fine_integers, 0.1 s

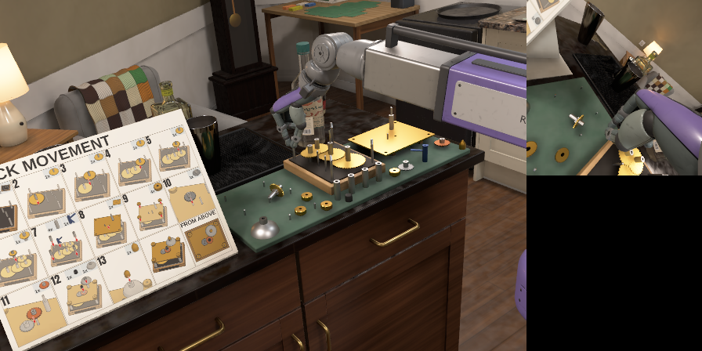R 645 398 131, 0 0 -100, 73 69 0, 0, tips 16 42 122, 17 53 120, 6 34 81, -8 30 74, -17 31 65. Base. Camera -412 626 599, 88 -13 -45, -21 -97 -12
64453,39806,13089,12402,28863,-66,0,1627,4159,12190,1735,5307,12028,618,3441,8088,-847,3011,7410,-1730,3113,6529,0,0,0

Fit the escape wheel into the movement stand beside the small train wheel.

63719,41181,13330,12591,28786,-83,58,1527,3558,12188,1575,5964,12179,621,3493,8291,-848,3062,7617,-1730,3115,6785,2,-4,0
